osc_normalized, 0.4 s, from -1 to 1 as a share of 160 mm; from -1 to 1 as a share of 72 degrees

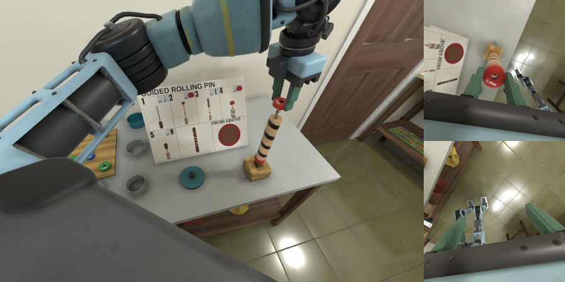R 355 -355 405, 0 0 -100, 0 -100 0, 110. L 567 18 340, 10 -9 -99, -69 -72 0, 38. Base. Head 25 48. Camera 176 33 572, 61 28 -74, 42 -91 0

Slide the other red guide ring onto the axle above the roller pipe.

[0.000, 0.000, 0.000, 0.000, 0.000, 0.000, -1.00, -0.010, 0.001, -0.047, 0.000, 0.000, 0.000, 0.47, 0.000, 0.000, 0.000, 0.000, 0.000]
